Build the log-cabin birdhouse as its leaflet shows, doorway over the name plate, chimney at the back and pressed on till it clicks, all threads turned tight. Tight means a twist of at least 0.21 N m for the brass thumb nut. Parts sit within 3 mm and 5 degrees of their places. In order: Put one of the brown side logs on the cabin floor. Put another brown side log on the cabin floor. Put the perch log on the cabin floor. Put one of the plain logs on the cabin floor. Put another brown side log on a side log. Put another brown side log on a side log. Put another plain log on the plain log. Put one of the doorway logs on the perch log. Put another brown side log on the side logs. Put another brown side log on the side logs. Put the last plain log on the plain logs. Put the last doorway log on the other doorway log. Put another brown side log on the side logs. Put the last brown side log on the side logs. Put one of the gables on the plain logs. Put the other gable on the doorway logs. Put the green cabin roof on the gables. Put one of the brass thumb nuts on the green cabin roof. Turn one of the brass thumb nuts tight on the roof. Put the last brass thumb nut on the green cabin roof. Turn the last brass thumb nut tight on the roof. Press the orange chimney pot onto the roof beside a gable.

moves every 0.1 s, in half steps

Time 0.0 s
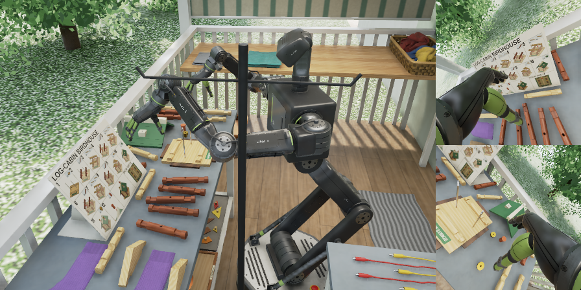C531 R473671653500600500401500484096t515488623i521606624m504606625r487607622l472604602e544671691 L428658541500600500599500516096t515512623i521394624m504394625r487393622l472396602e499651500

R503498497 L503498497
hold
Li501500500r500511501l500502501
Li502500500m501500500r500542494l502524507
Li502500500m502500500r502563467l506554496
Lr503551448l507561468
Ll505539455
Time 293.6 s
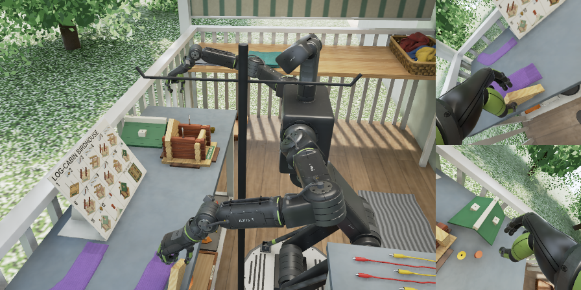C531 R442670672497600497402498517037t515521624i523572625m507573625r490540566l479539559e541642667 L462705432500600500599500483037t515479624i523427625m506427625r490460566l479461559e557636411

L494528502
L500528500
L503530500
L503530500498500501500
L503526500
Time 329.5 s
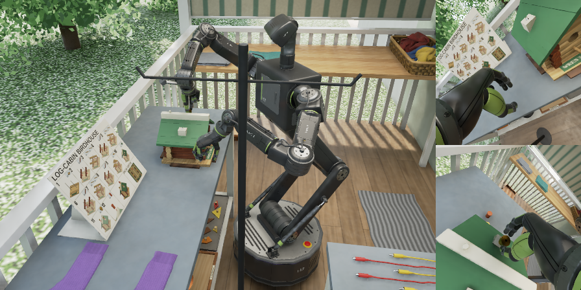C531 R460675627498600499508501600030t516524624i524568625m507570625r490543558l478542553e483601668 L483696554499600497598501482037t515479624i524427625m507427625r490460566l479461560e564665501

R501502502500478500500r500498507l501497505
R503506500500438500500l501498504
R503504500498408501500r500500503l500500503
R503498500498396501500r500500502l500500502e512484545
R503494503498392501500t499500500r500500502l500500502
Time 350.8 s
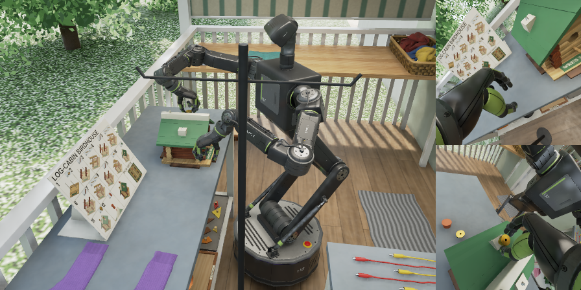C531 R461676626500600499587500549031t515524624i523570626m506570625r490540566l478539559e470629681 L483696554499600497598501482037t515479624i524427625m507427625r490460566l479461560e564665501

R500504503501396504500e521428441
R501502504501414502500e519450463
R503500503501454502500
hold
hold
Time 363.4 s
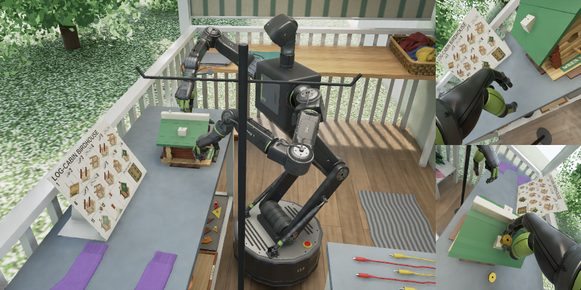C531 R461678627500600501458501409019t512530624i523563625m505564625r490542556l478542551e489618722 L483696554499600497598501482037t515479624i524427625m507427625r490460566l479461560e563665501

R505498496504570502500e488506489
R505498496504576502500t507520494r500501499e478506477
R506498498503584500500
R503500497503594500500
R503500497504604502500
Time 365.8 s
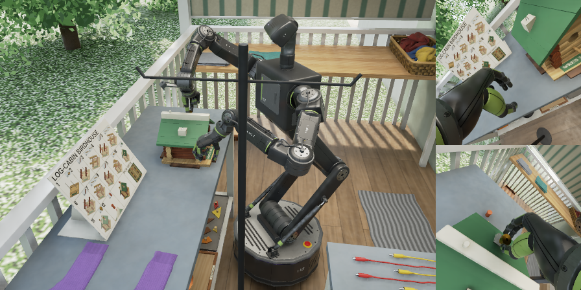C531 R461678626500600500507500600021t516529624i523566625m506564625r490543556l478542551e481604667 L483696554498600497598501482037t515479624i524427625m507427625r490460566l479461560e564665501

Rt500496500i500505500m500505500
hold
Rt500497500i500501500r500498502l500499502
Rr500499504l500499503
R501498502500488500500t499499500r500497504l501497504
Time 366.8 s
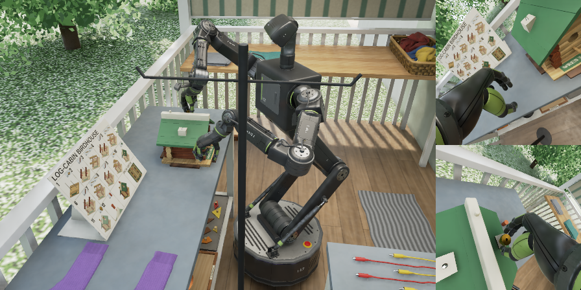C531 R461677626499600500438499578031t515524624i523570625m507570625r490540563l478539558e483599676 L483696554498600497598501482037t515479624i524427625m507427625r490460566l479461560e564665501

R501494502500390500500r500500502e508504587
R501494502497390500500r500500502
R504496502497392500500e509530610
R504498502497392500500
R501498502497394500500e515554608
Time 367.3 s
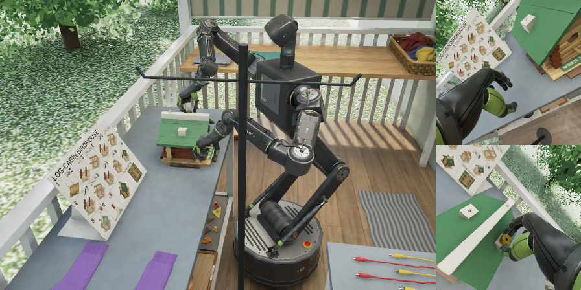C531 R461676626500600501401500486031t515524624i523570625m507570625r490540566l478539559e486606704 L483696554498600497598501482037t515479624i524427625m507427625r490460566l479461560e563665501

R501498502497402500500
R501496502497408500500
R500496500497414500500
R498498501496420501500
R498498501497422500500e494550521
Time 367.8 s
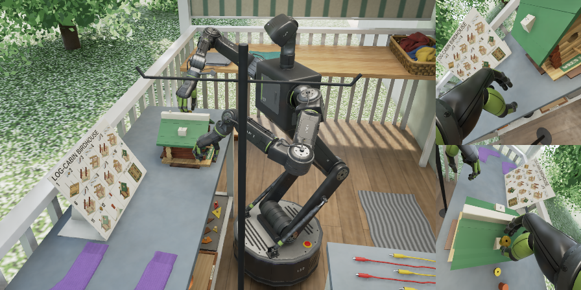C531 R461676627499600501453500412031t515524624i523570625m507570625r490540566l478539559e488623723 L483696554499600497598501482037t515479624i524427625m507427625r490460566l479461560e563665501

R498498501498422501500
R498498501498418501500e477546491
R501498502500412500500
R501500502500404500500
R500498500498398501500
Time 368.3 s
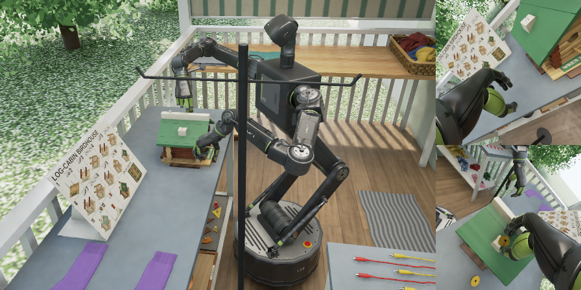C531 R461676627500600501526501403031t515524624i523570625m507570625r490540566l478539559e482631718 L483696554499600497598501482037t515479624i524427625m507427625r490460566l479461560e563665501

R502498499498396501500e456512430
R503498500500392500500
R503500500500392500500e461502407
R503502500500390500500e469492401
R503502500501390502500
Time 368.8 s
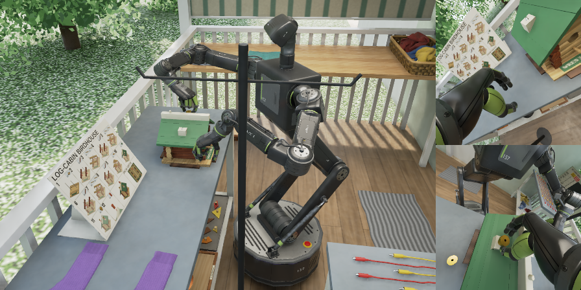C531 R461676627500600500596500471031t515524624i523570625m507570625r490540566l478539559e471632695 L483696554499600497598501482037t515479624i524427625m507427625r490460566l479461560e563665501

R503502500501392502500e484492409
R501504502500390503500e493474417
R501504502501392504500e507444424
R503506503501394504500e517430436
R501504504501402502500e520442452
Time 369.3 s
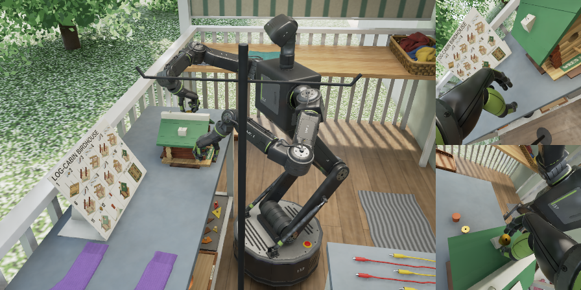C531 R461678626500600500575500567031t515524624i523570625m507570625r490540566l478539559e471623675 L483696554499600497598501482037t515479624i524427625m507427625r490460566l479461560e564665501

R500500503501436502500
hold
hold
R500500503500500500500
hold
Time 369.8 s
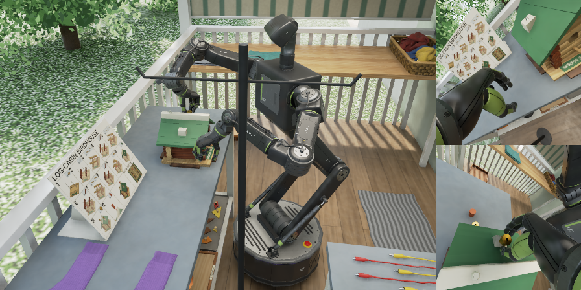C531 R461678626499600501553500585031t515524624i523570625m507570625r490540566l478539559e473619672 L483696554499600497598501482037t515479624i524427625m507427625r490460566l479461560e563666501

R503498503t500505500i500495500m500496500
Ri500490500m500490500
Rt500505500i500495500
Rt500500499i500497500m500495500
Rt501507498i500497499m500499499
Rt501515496i499493498m499496497r500500497l501500498
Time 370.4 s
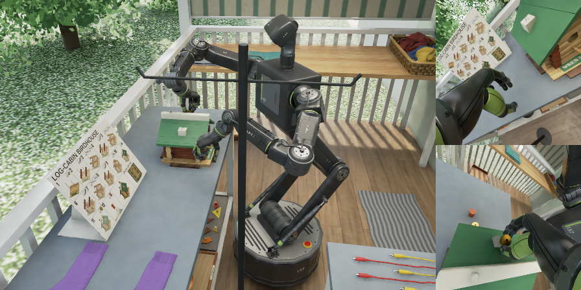C531 R461678627499600501553500585022t515527624i524564626m507564626r490540566l478539559e473619672 L483696554498600497598501482037t515479624i524427625m507427625r490460566l479461560e563666501

Rt501516496m499495497
Ri499493498m499494498r500500497l501500497
R501498502500504500500i499492498m500493498r500500497
R501498502500538500500t501514496r500500497l500500498e498502504
R501498502500578500500t502515496m500493497r500500497l500500498
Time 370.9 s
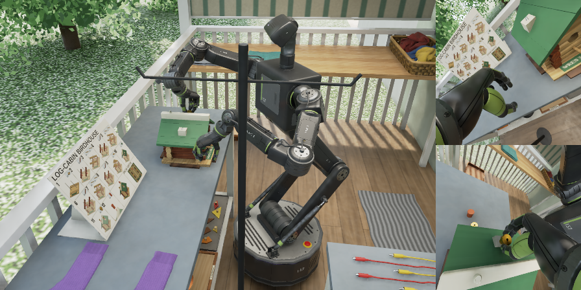C531 R461678627499600501563500578019t515529624i524563626m506564625r490540561l479540556e472619673 L483696554498600497598501482037t515479624i524427625m507427625r490460566l479461560e563665501

R501498502500602500500i498492497m500492497r500500497l500500498e497506534
R501498502500610500500l500501498
R501498502500612500500t502517495i498491497r500501498l500501498
R501498502500612500500t502518494i498490497m500491496r500501498l500501498e504522586
R501496502500612500500t502519494l500501498e511526598
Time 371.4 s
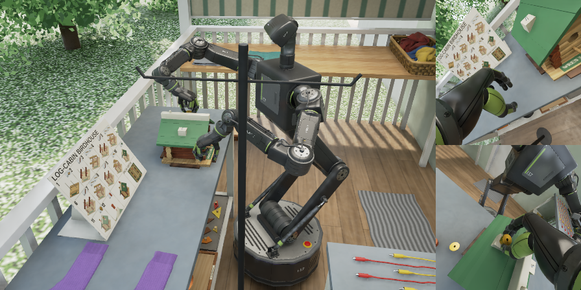C531 R461678627499600501599501488019t515529624i524563625m507564625r490541558l479541553e473622689 L483696554498600497598501482037t515479624i524427625m507427625r490460566l479461560e564665501

R501496502500612500500m499490496r499501499e520530601
R501496502500610500500l500501499
R503496500500610500500
R503496500500608500500r500502499e547486581
R503496500500604500500
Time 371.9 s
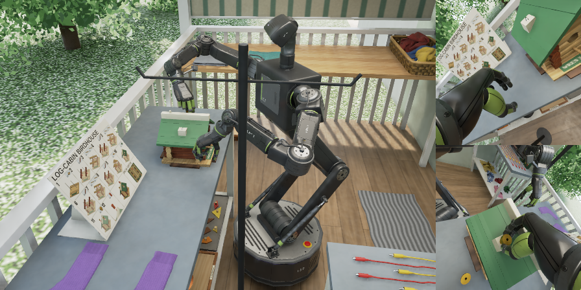C531 R461678627500600501539501408019t515529624i523563625m506564625r490542556l478542551e481625714 L483696554498600497598501482037t515479624i524427625m507427625r490460566l479461560e564665501

R503496500500594500500
R504496499501584502500e531480531
R504496499501576502500e520490520
R504496499500570500500e510496512
R506496500502572499500e500498500
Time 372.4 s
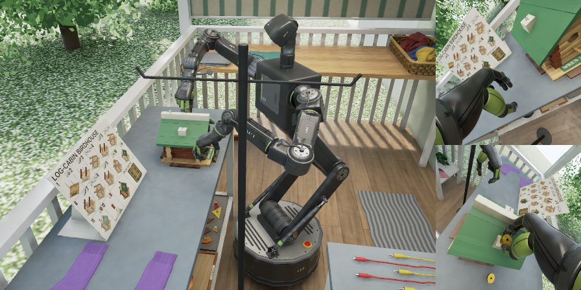C531 R460678627500600500462500408019t514529624i523563625m506564625r490543556l478542551e489621723 L483696554499600497598501482037t515479624i524427625m507427625r490460566l479461560e563665501

R506498500502576499500e493494485
R507498499503582500500e481490471
R506498500504588499500
R506500500504596499500
R506500500504608499500
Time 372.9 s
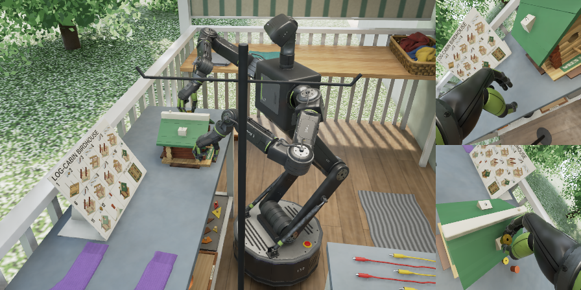C531 R460678627500600499407500464019t513530624i523563625m506565625r490543556l478542551e484616713 L483696554499600497598501482037t515479624i524427625m507427625r490460566l479461560e564665501

R506500500504612499500e473446381
R504500502506614500500t505518495i499489497
R504500502507614499500e488464380
R504500502504614499500e495476392
R504500502504614499500
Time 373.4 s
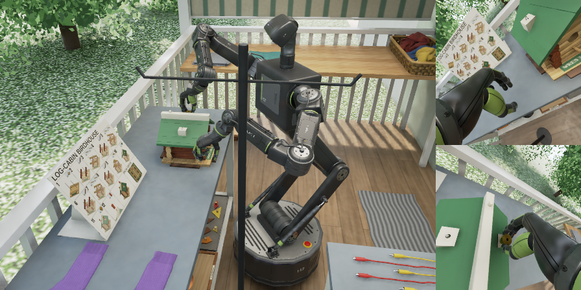C531 R461678627499600499423500563018t514530624i525563626m506564625r490543556l478542551e480605683 L483696554499600497598501482037t515479624i524427625m507427625r490460566l479461560e563665501

R504500502503614497500e496500420
R503500500503602497500e504492434
R503498500502590499500
R504498502502574499500e509490461
R504498502500542500500t506518494i497489496
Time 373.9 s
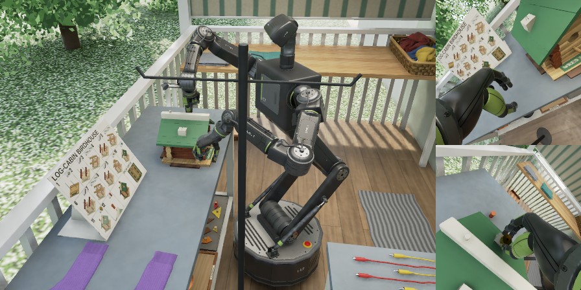C531 R461678626499600501502499600018t513530624i525563626m506564625r490543556l478542551e481604668 L483696554499600497598501482037t515479624i524427625m507427625r490460566l479461560e564665501

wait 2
Rt508518494i497489496
Rt505512497i498493498m500494498
Rt501503500i499498500m500498500
Rt500498500i500502500m500501500
Rt500497500i500503500m500503500
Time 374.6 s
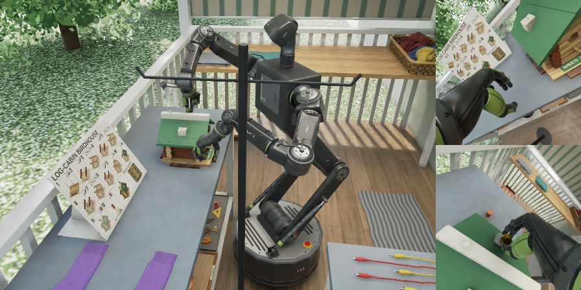C531 R461678626499600500508500600020t512529624i525564626m506565626r490543556l478542551e481603667 L483696554499600497598501482037t515479624i524427625m507427625r490460566l479461560e564665501

Rt501495500i500507500m500506500r500499501l500500501
Rt502495500i499506499r500498504l501498503
Rt502497500m500503500r500499503l501497504
Ri499501500r500499506l500499504
R500498503500488500500t501500500i499499500l500499503
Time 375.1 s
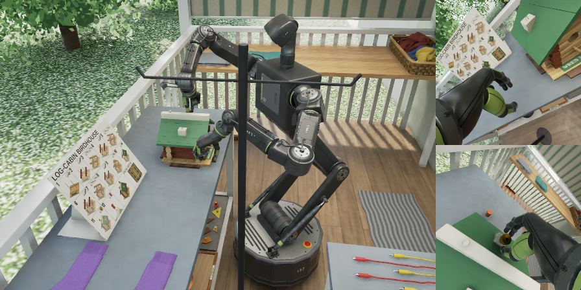C531 R461678626499600500508500600032t514524624i524571625m506570625r490541560l478540555e481603667 L483696554498600497598501482037t515479624i524427625m507427625r490460566l479461560e564665501

R500496503500450500500m501500500e509486508
R500492503499416498500r500500502l500500502
R503490503499398498500r500500502l501500502
R503492503498392501500r500500502e512484561
R503492503498390501500l501500502e512490573
